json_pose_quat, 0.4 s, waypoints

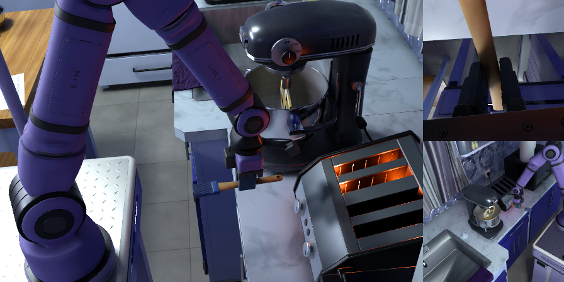R 628 54 127, -5 -1 -100, 12 -99 0, 17. Camera 559 -749 920, 0 77 -64, 100 -6 -7
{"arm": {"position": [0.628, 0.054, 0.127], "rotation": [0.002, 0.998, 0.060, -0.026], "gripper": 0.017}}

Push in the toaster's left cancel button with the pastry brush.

{"arm": {"position": [0.642, -0.034, 0.105], "rotation": [-0.002, 0.994, -0.013, -0.105], "gripper": 0.000}}
